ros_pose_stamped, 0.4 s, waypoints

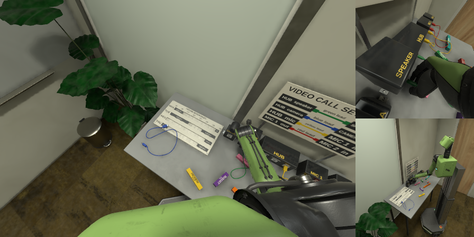R 378 -433 33, 30 4 -95, -66 -72 -24, 17, tips 14 30 124, 24 62 126, 6 62 126, -11 43 56. Base. Head -9 57. Camera 120 -11 845, 53 -8 -84, -15 -99 0
pose: {position: {x: 0.3778, y: -0.4327, z: 0.0329}, orientation: {x: -0.917, y: 0.369, z: -0.130, w: 0.076}}
gripper: {position: 0.0169}
thumb: {thumb_x: 0.0141, thumb_y: 0.0299, thumb_z: 0.1243}
index: {index_x: 0.0242, index_y: 0.0620, index_z: 0.1255}
middle: {middle_x: 0.0061, middle_y: 0.0617, middle_z: 0.1260}
ring: {ring_x: -0.0107, ring_y: 0.0431, ring_z: 0.0560}
base: {forward: 0.0000, left: 0.0000, turn_left: 0.000}
head: {pan: -0.150, tilt: 1.000}

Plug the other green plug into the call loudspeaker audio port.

pose: {position: {x: 0.3761, y: -0.4304, z: 0.0329}, orientation: {x: -0.918, y: 0.372, z: -0.113, w: 0.075}}
gripper: {position: 0.0175}
thumb: {thumb_x: 0.0143, thumb_y: 0.0303, thumb_z: 0.1243}
index: {index_x: 0.0242, index_y: 0.0625, index_z: 0.1256}
middle: {middle_x: 0.0061, middle_y: 0.0633, middle_z: 0.1249}
ring: {ring_x: -0.0097, ring_y: 0.0406, ring_z: 0.0650}
base: {forward: 0.0000, left: 0.0000, turn_left: -0.001}
head: {pan: -0.148, tilt: 1.000}
